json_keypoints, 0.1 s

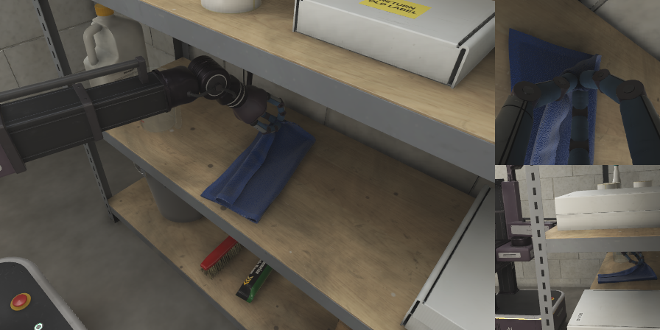R 858 -232 614, 69 -20 -69, -11 -98 16, 5, tips 0 -9 147, 11 5 147, -7 8 147. Camera 223 -709 1176, 55 50 -67, 67 -74 1
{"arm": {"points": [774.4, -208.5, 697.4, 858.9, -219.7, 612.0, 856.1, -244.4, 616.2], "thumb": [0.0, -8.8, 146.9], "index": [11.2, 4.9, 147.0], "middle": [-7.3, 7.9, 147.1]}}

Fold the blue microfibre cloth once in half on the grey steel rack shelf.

{"arm": {"points": [757.1, -232.0, 715.3, 854.0, -253.7, 647.1, 850.7, -272.9, 651.6], "thumb": [0.0, 0.7, 142.3], "index": [-1.2, -0.6, 140.2], "middle": [4.1, -2.1, 139.3]}}
